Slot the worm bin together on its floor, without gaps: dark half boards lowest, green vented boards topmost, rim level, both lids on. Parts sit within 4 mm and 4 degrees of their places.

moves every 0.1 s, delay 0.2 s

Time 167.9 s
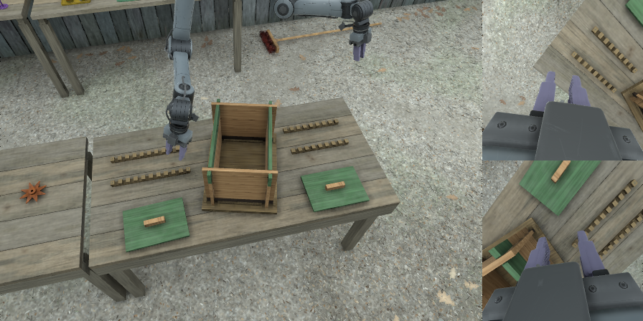C555 R433764440477596483415488551044e439715538 L639753567517597480424500434024e556718620

R477499474497519500500
R477499474496518500500
R478500474496518500500
R478499474497518500500
R478499473497518500500
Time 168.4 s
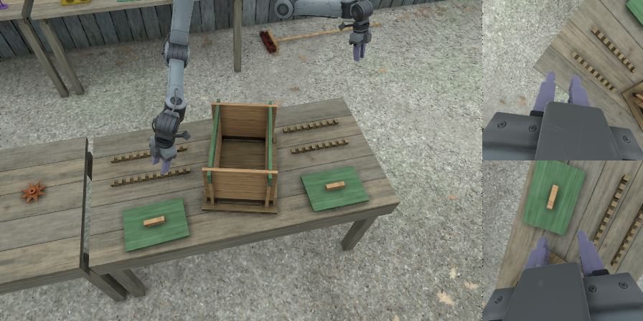C555 R420764426471595486438493578044e438710521 L639753567517597480424500434024e556718620

R478499474496518500500
R478499475496518500500
R481499479497515500500
R486499484498511500500
R492500491499507500500
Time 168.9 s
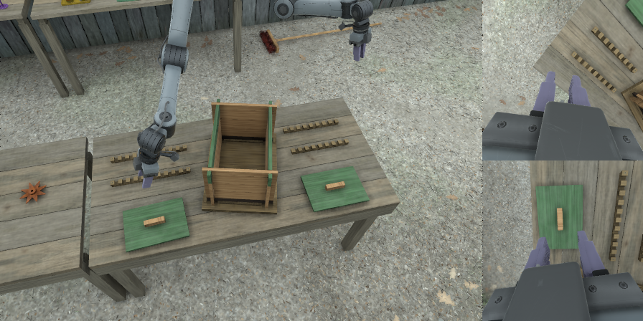C555 R407764412467594491468498595044e440698502 L639753567517597480424500434024e556718620

hold
R500500500499500500500
hold
R500501500
hold
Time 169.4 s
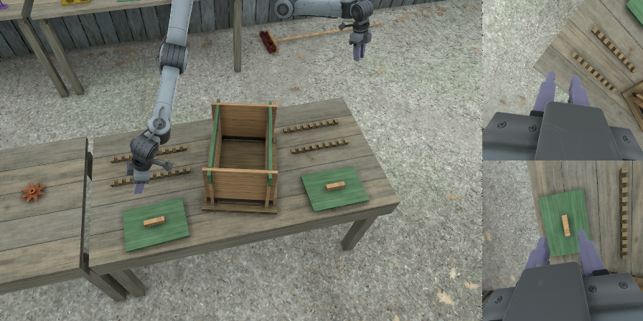C555 R404764408467594492476500597044e440695499 L639753567517597480424500434024e556718620

R500500500
R500501500e497501501 L500501500
R500504500e497504501 L500504500e500504500
R500508500e499509500 L500509500e500509500
R500513500e500514500 L500513500e500514500
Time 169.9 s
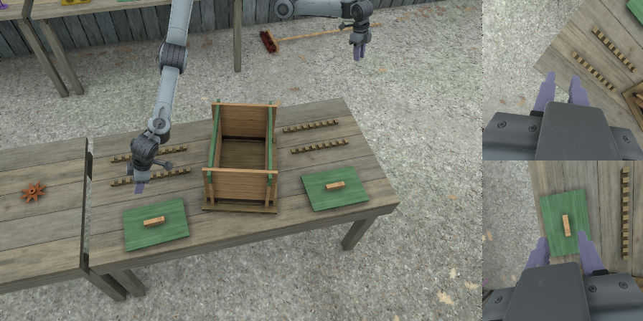C555 R404764408467594492476500597044e440696499 L639753567517597480424500434024e556719620

R500517500e500517500 L500516500e500517499
R500520500e500519500 L500520500e500519500
R500524500e501519499 L500524500e501521503
R500525500e501519498 L500525500e501521504
R500522500e500520499 L500522500e500521501
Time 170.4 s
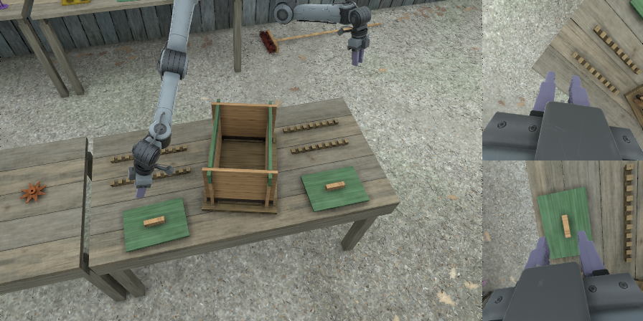C555 R404773408467594492476500597044e440705499 L639762567517597480424500434024e556728621

R500520500e500521500 L500521500e500521500
R500520500e500521500 L500521500e500521500
R500521500e500520500 L500521501e500521500
R500520500e499520500 L500519500e500520499
R500520500e500520500 L500519499e500520500
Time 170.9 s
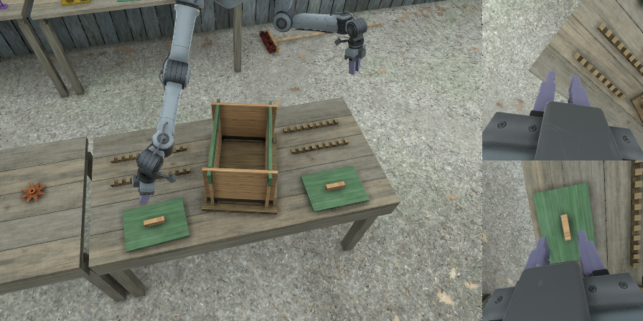C555 R404786408467594492476500597044e440716498 L639775567517597480424500434024e556740622

R500519500e500520500 L500519500e500520500
R500519500e500520500 L500519500e500520499
R500520500e500520500 L500520500e500520500
R500520500e500520500 L500520500e500520500
R500519500e500520500 L500519500e500520500
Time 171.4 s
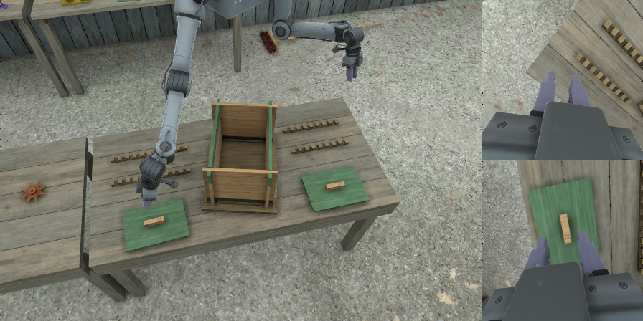C555 R404797408467594492476500597044e440727498 L639786567517597480424500434024e556751621

R500520500e500520500 L500520500e500520500
R500520500e499520500 L500520500e500520500
R500520500e500520500 L500520500e500520500
R500520500e500520500 L500520500e500520500
R500519500e500520500 L500519500e500520499
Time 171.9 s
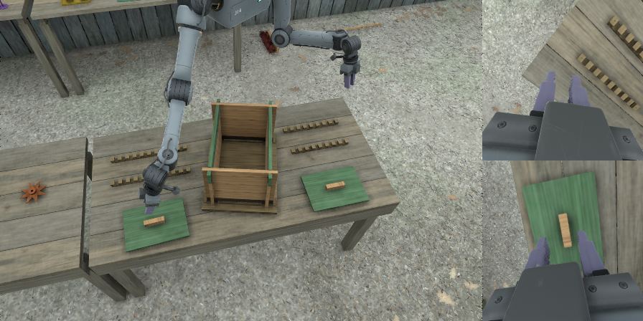C555 R404808408467594492476500597044e440738498 L639797567517597480424500434024e556762622

R500520500e500520500 L500520500e500520500
R500520500e500520500 L500519500e500520500
R500519500e500520500 L500519500e500520500
R500520500e500520500 L500520500e500520500
R500520500e500520500 L500520500e500520500
